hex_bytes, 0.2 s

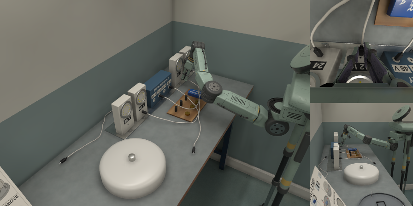R 173 904 1498, -26 95 15, -50 0 -87, 13. Base. Camera 976, -2 60 80, 100 4 0

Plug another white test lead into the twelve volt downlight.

804806822800800800FFF800800800
